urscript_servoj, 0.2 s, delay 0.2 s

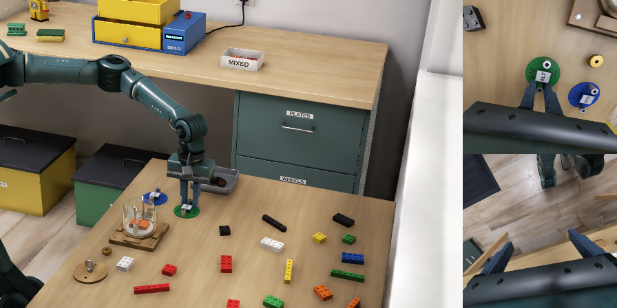R joints 97 64 -83 129 -79 99 -115, 341 -239 165, 0 0 -100, 0 100 0, 110. L joints 84 42 -95 63 -90 80 -59, 575 332 17, 0 1 -100, -99 -16 0, 18. Torso joints 278. Base. Camera 1274 -1007 946, -36 81 -46, 90 43 5
servoj([1.6985, 1.1245, -1.4479, 2.2484, -1.3772, 1.7202, -1.9993]) # right
rq_move(0) # right
servoj([1.4727, 0.7273, -1.6650, 1.1013, -1.5702, 1.3999, -1.0369]) # left
rq_move(212) # left
set_torso([0.278])
set_base([0.000, 0.000, 0.0000])

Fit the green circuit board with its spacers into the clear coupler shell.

servoj([1.5077, 0.7228, -1.6556, 1.1185, -1.5640, 1.4412, -1.0174]) # left
rq_move(175) # left
